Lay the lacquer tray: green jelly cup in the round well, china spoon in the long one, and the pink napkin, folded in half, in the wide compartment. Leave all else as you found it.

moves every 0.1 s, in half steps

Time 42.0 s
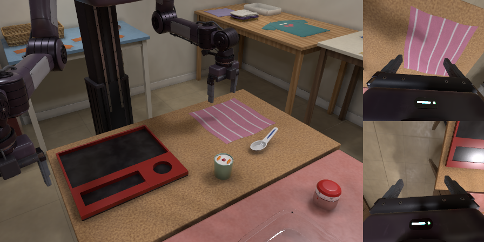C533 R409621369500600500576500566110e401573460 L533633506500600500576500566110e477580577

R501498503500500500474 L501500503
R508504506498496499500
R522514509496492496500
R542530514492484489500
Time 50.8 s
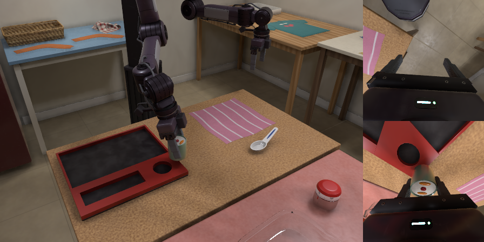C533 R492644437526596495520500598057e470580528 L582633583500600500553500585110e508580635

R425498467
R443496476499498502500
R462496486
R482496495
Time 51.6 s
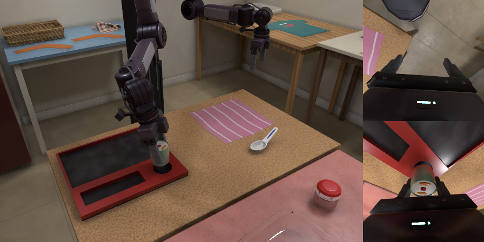C533 R481645432525597495518500598057e469579522 L582633583500600500553500585110e508580635

R504526500
R505530503
R503526504
R501524503
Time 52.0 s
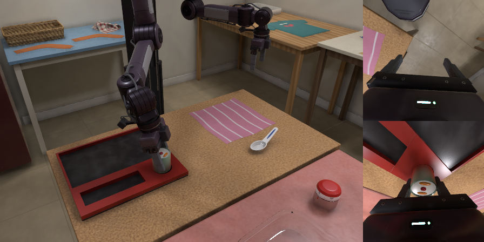C533 R483652432525597495518500598057e465580521 L582633583500600500553500585110e508580635

R499520502
R498510504
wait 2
R498502504500500500522
hold
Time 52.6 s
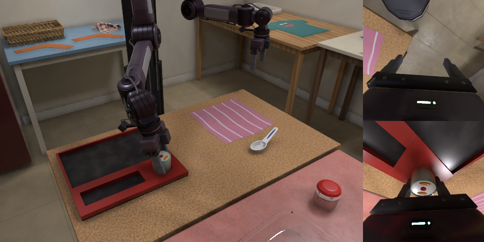C533 R482654432525597495518500598057e464580520 L582633583500600500553500585110e508580635

hold
hold
hold
hold
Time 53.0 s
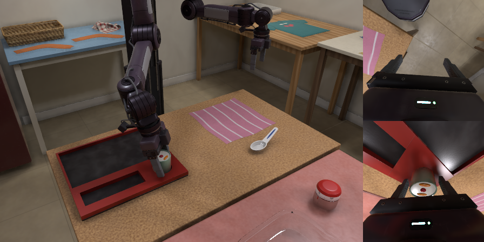C533 R482654432525597495518500598079e464580520 L582633583500600500553500585110e508580635

R499488502
R494470504
R487450504
R484430505498498499500
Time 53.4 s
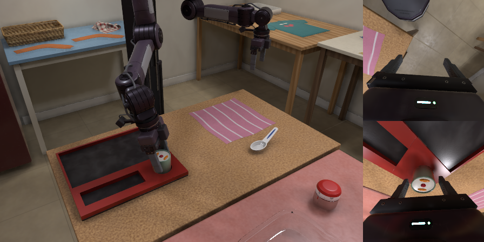C533 R481648432525597495518500598079e466580522 L582633583500600500553500585110e508580635

R503430513496494498467
R541452525496488500500
R577474534496480503500
R594492541496474504500
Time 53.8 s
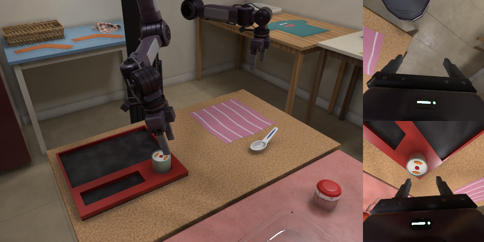C533 R489638437525597494509503600059e472579527 L582633583500600500553500585110e508580635

R598500541496472504500
R600502542498472504500
R601504540498474504500
R601504540498474504500
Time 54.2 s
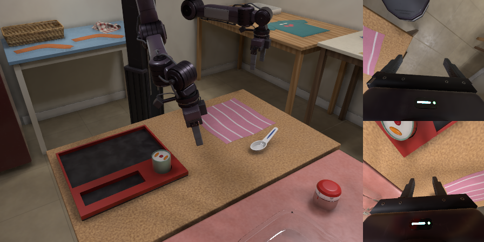C533 R512638446522597497488506599046e468580529 L582633583500600500553500585110e508580635

R600502542498472504500
R601502540498472504500
R601502540498472504500
R601502540498472504500
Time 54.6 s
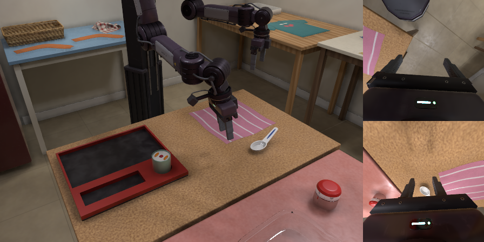C533 R532639453519598500469506595046e469579523 L582633583500600500553500585110e508580635

R600502542500474504500
R598500541499474506500
R596500540501472507500
R591502537501474507500
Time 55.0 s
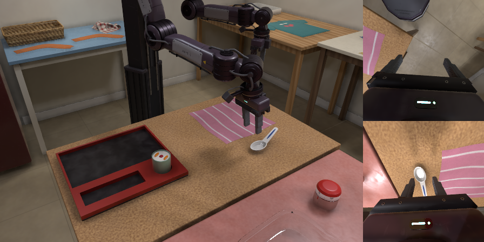C533 R557640463513599504447503585046e479575514 L582633583500600500553500585110e508580635

R576500532501478507500
R553498524502486505500
R529496514501492503500
R510498507500496500500
